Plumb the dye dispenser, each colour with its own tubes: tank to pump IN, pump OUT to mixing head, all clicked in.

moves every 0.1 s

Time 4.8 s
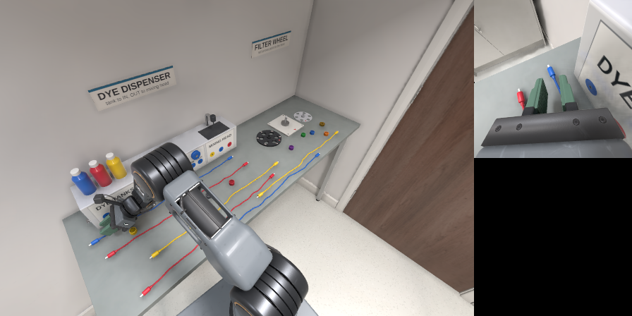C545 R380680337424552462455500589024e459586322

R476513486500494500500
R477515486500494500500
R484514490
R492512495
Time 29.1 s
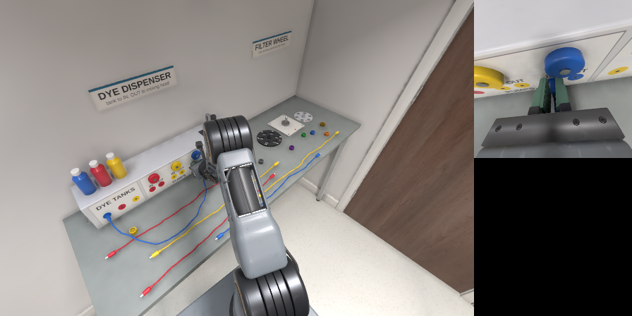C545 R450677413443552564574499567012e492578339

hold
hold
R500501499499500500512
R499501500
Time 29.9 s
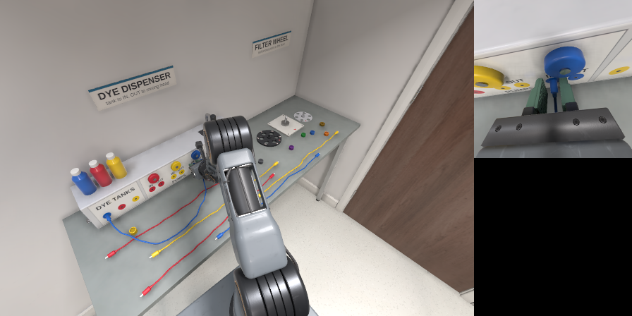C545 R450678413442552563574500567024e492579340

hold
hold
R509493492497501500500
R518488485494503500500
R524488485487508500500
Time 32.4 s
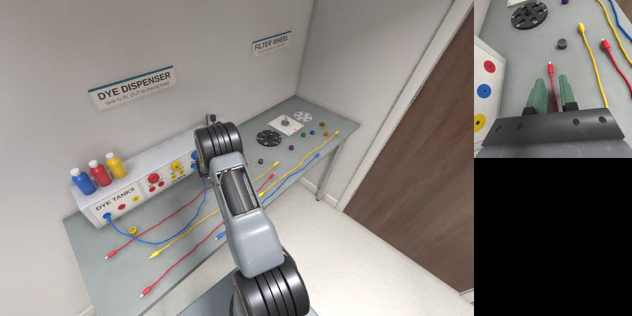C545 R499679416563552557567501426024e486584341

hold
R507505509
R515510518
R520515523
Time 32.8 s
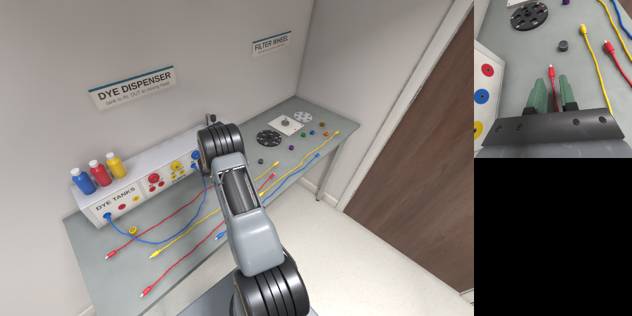C545 R501680418563552557567500426024e488586343

R518515522500499500500
R512514515
R507512508
R502507503
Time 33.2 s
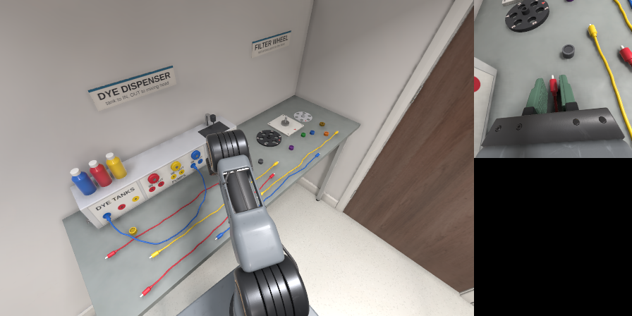C545 R507687426563552557567500426024e491593347

hold
hold
R501502500500500500476
hold
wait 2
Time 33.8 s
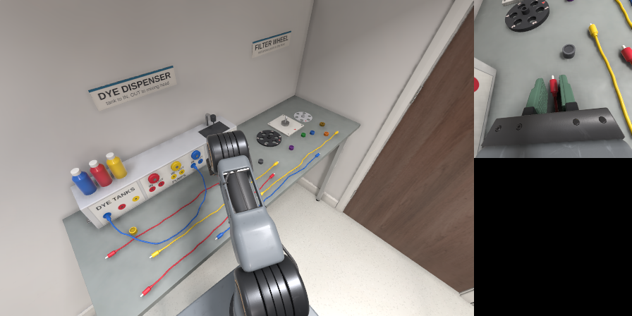C545 R508687426563552557567500426024e491594347

hold
hold
hold
hold
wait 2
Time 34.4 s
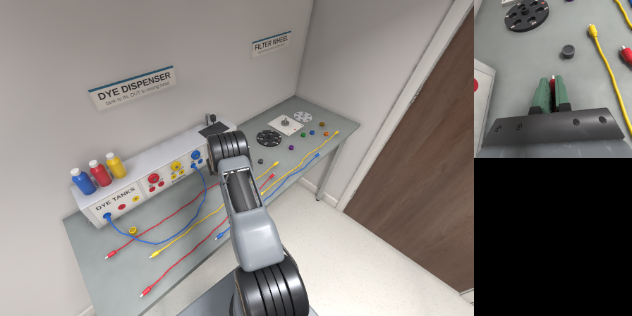C545 R508687426563552557567500426011e491594347

R499487502497496502500
R498471503495493503500
R498453505494488505500
R498445505493484506500
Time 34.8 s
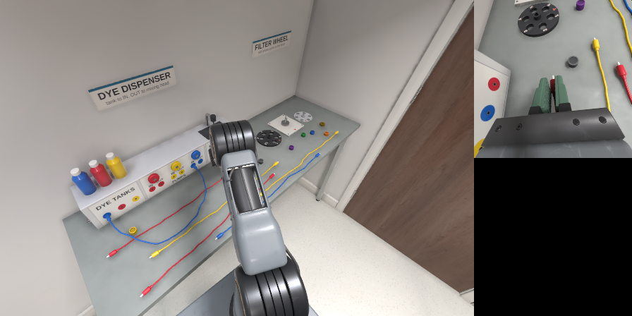C545 R507674428553559561576499435011e494584343

R498439506495481507500
R497438506497480506500
R496438507500479504500
R497437507502478503500
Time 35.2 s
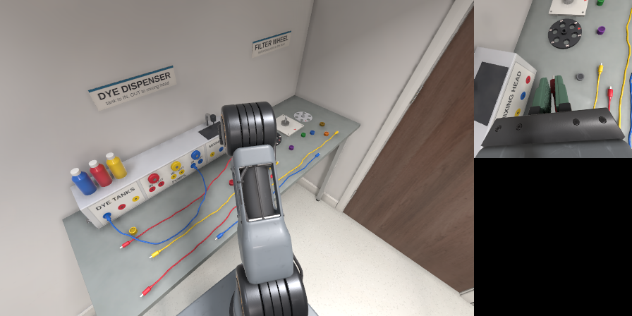C545 R506648431528564571592504460011e502564331

R497437507505478502500
R497438509507478501500
R497445513508477499500
R497460516507477498500
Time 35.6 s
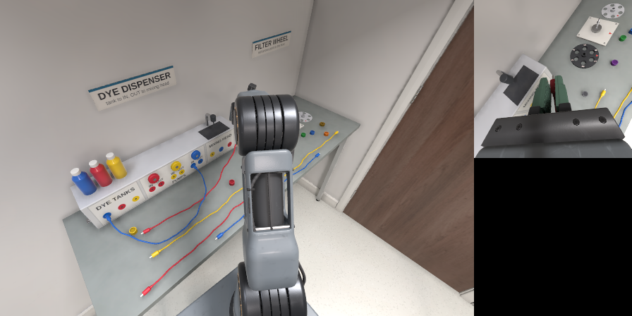C545 R504624435503557582599506492011e508555320

R496500515502477497500
R494538514497477496500
R492560512495477497500
R491564510497476498500
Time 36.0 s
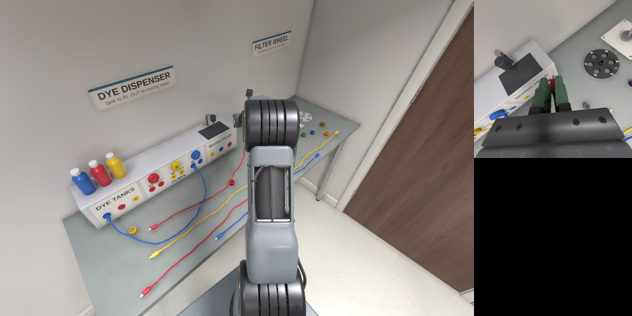C545 R501639440478560577597503525011e512561328

R490563508499476500500
R490563508501477501500
R490561508504478501500
R490558507506479502500
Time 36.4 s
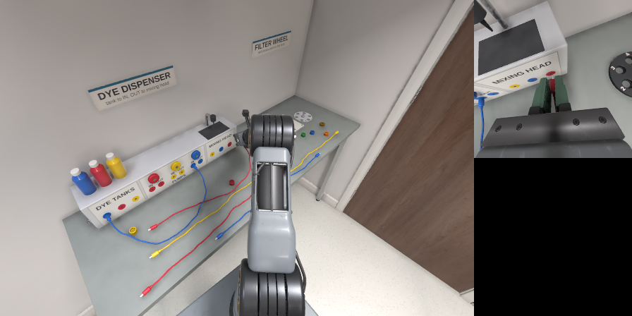C545 R498661443456558568585503552011e516578343

R492549506506483502500
R494538504505488502500
R495522503503494501500
R496509503
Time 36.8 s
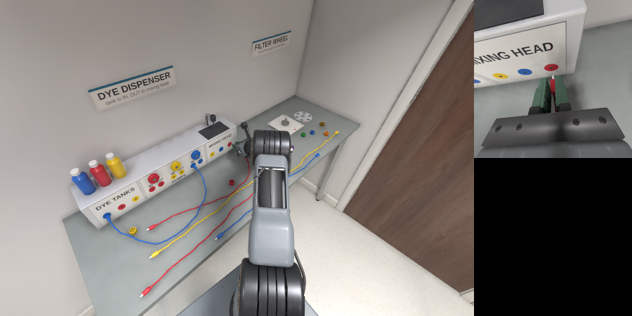C545 R495677445442552563574500567011e519594350

hold
hold
hold
hold
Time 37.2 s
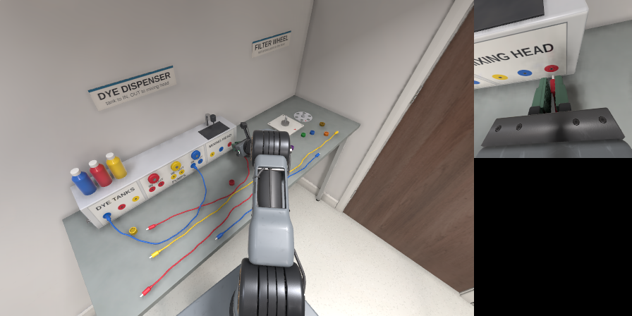C545 R494677446443552563574500567011e518595350

hold
hold
hold
hold
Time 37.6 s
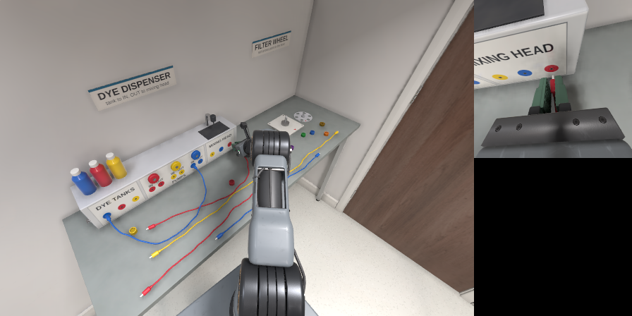C545 R494677446443552563574500567011e518595350

hold
R497500502500499500500
R494501505500498500500
R493501505
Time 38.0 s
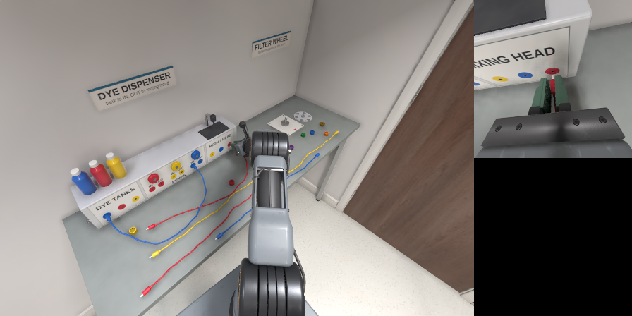C545 R493678447442552562573500568011e518596351

R495501504
R497499503
R498500503
R496500504501500501500
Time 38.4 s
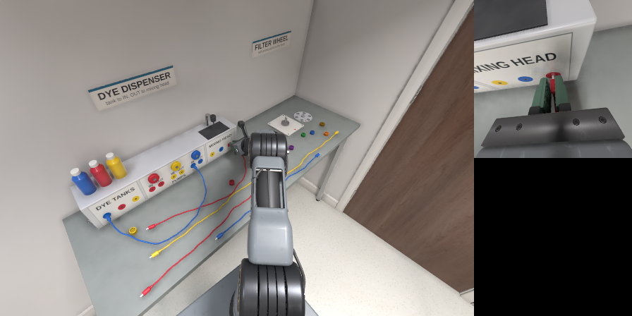C545 R492678448442552562573500568011e517598351

R494500505
R492499507501500501500
R490498509502501501500
R488498510
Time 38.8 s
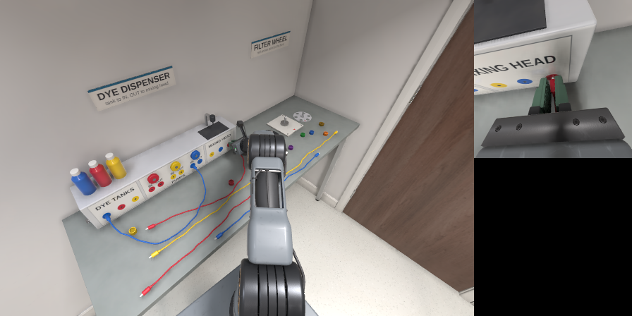C545 R490678450442552563573501568011e516599352

R487498511
R486498512
R485498512503499502500
R485498512
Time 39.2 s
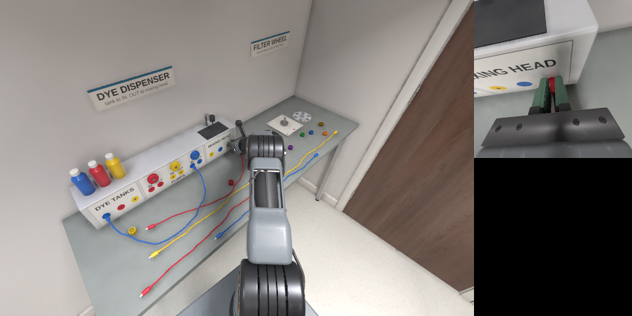C545 R489678451442552563574500568011e515599352

R487498509
R492499505502500501500
R497499501501500501500
R499500499500500501500
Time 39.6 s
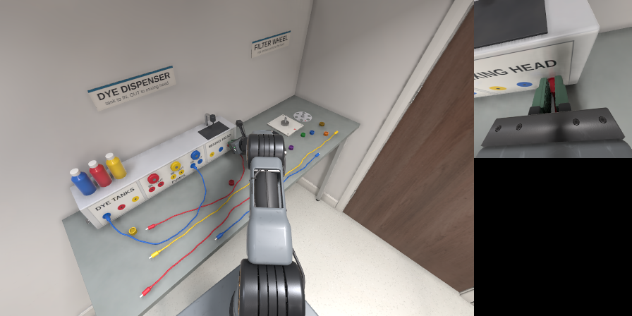C545 R490678450443552563574500567011e516599351

R500500498
R500500498
R500500498
hold
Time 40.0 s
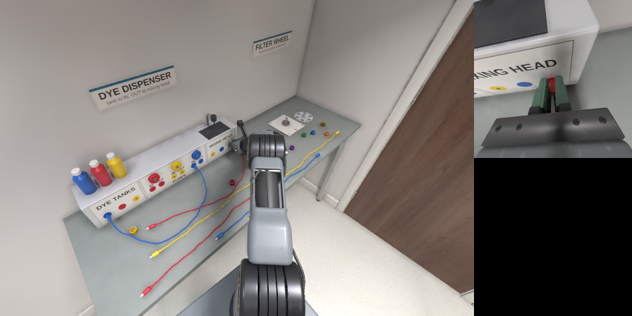C545 R491678450443552564574500567011e516599351

R500500498
R501500498499500500512
R500500499
R500500500
R500500500
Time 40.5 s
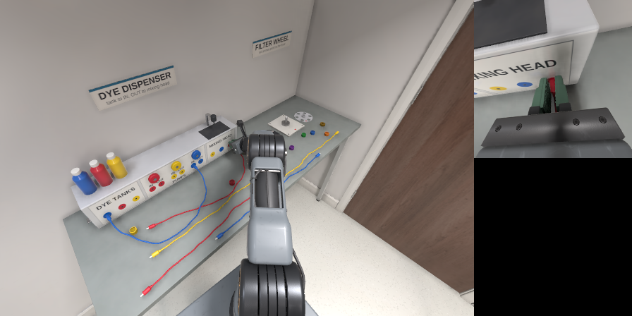C545 R491678450443552563574500567011e516599352

R500500500
hold
R498500499500499500500
hold
